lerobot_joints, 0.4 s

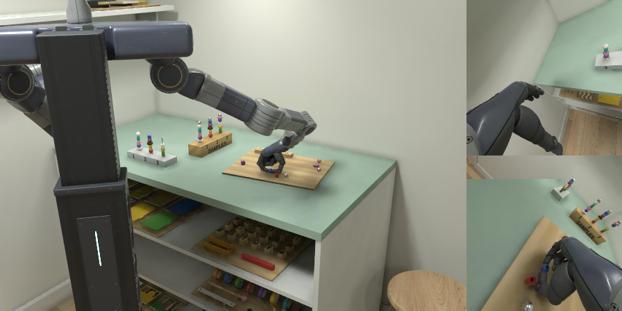R joints 89 62 -87 39 108 -81 -112, 332 -566 9, 2 2 -100, 58 81 3, 5, tips 18 32 106, 18 60 108, 7 44 67, -10 40 59, -21 40 54. L joints -43 41 52 112 -24 -98 -24, 495 182 218, 0 0 -100, -100 0 0, 96, tips 15 12 123, 21 -106 124, 4 -106 125, -13 -107 122, -28 -104 102. Torso joints 633. Base. Camera -1185 -183 683, 92 -15 -36, -17 -99 -2
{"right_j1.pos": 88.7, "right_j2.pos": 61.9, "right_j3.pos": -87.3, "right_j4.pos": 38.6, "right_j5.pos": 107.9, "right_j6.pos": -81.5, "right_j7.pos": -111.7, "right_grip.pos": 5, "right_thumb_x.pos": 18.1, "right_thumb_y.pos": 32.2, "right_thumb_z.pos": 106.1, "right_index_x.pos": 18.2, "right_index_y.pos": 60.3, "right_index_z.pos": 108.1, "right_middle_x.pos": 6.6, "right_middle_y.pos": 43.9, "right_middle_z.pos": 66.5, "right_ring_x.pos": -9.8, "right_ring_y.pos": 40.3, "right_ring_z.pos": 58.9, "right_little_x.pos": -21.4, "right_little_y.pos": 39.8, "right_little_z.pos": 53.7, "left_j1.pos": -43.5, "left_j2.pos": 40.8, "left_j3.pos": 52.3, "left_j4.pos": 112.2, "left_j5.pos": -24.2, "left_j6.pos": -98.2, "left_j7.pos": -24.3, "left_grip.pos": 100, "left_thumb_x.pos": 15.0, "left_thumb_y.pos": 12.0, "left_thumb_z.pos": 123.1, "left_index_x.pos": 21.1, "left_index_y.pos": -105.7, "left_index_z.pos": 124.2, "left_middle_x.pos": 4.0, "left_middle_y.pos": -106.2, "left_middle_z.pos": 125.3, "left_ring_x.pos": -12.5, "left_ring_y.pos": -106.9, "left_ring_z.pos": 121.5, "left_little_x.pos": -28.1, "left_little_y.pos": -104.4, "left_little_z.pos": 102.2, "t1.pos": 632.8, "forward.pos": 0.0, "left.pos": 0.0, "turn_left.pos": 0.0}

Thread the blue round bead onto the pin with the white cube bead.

{"right_j1.pos": 95.0, "right_j2.pos": 64.1, "right_j3.pos": -89.2, "right_j4.pos": 54.6, "right_j5.pos": 107.7, "right_j6.pos": -78.0, "right_j7.pos": -97.8, "right_grip.pos": 3, "right_thumb_x.pos": 17.1, "right_thumb_y.pos": 32.7, "right_thumb_z.pos": 105.5, "right_index_x.pos": 18.3, "right_index_y.pos": 56.8, "right_index_z.pos": 106.6, "right_middle_x.pos": 6.6, "right_middle_y.pos": 43.9, "right_middle_z.pos": 67.6, "right_ring_x.pos": -9.8, "right_ring_y.pos": 41.4, "right_ring_z.pos": 58.9, "right_little_x.pos": -21.4, "right_little_y.pos": 40.0, "right_little_z.pos": 54.4, "left_j1.pos": -43.4, "left_j2.pos": 40.9, "left_j3.pos": 52.2, "left_j4.pos": 112.2, "left_j5.pos": -24.2, "left_j6.pos": -98.2, "left_j7.pos": -24.3, "left_grip.pos": 100, "left_thumb_x.pos": 15.0, "left_thumb_y.pos": 12.0, "left_thumb_z.pos": 123.1, "left_index_x.pos": 21.1, "left_index_y.pos": -105.7, "left_index_z.pos": 124.2, "left_middle_x.pos": 4.0, "left_middle_y.pos": -106.2, "left_middle_z.pos": 125.3, "left_ring_x.pos": -12.5, "left_ring_y.pos": -106.9, "left_ring_z.pos": 121.5, "left_little_x.pos": -28.1, "left_little_y.pos": -104.4, "left_little_z.pos": 102.2, "t1.pos": 632.4, "forward.pos": 0.0, "left.pos": 0.1, "turn_left.pos": 0.0}
